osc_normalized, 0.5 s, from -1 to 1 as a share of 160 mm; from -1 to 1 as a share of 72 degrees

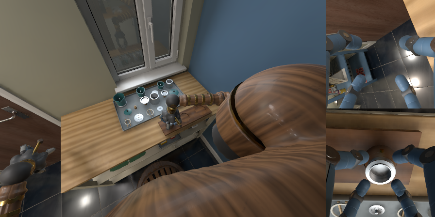R 408 -267 70, 0 0 -100, 70 72 0, 62, tips 0 -40 179, 41 0 179, 0 41 179, -42 0 179. L 561 578 154, 59 40 -71, 28 -92 -29, 90, tips 0 55 179, 54 0 179, 0 -55 179, -54 0 179. Base. Head -29 57. Camera 96 -33 858, 48 -26 -84, -48 -88 0

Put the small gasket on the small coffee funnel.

[0.005, 0.008, 0.133, 0.000, 0.000, 0.000, 0.37, 0.000, 0.000, 0.000, 0.000, 0.000, 0.000, 0.000, -0.007, 0.001, 0.000, 0.000, 0.000, 0.000, 0.000, 0.000, 0.000, 0.000, 0.000, 0.08, 0.000, 0.000, 0.000, 0.000, 0.000, 0.000, 0.000, 0.000, 0.000, 0.000, 0.000, 0.000, 0.000, 0.000, 0.000, 0.000, 0.000]
